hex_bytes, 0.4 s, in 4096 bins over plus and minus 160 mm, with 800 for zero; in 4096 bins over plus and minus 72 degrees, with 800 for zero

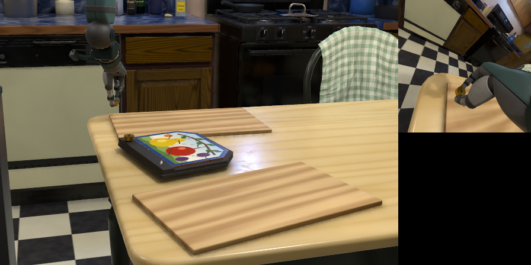R -240 391 1580, 0 100 0, 28 0 96, 10, tips 15 29 124, 16 63 125, 6 44 63. Base. Camera 1198, 1 29 96, 100 -2 0

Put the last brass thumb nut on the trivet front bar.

55A48F7877FB8028DDFFF800800800800800800800800800800800800
